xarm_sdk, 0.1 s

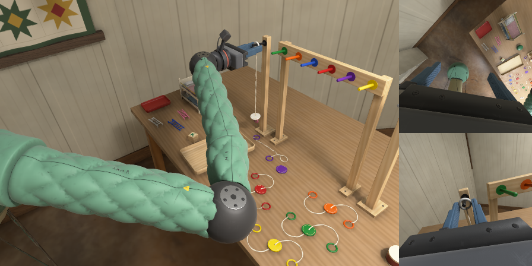R 810 -683 394, 78 -62 0, -62 -78 0, 29. L 806 -3 605, 0 0 -100, 0 -100 0, 110. Camera -134 -871 781, 72 33 -61, 34 -93 -10
right.set_servo_cartesian([810.0, -683.1, 393.7, -82.7, -89.9, -135.8])
right.set_gripper_position(223)
left.set_servo_cartesian([806.3, -3.0, 605.2, -179.9, 0.1, 0.0])
left.set_gripper_position(850)

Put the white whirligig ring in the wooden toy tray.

right.set_servo_cartesian([794.0, -670.8, 400.4, -102.1, -89.6, -116.4])
right.set_gripper_position(1)
left.set_servo_cartesian([806.1, -2.8, 605.4, -179.9, 0.0, 0.0])
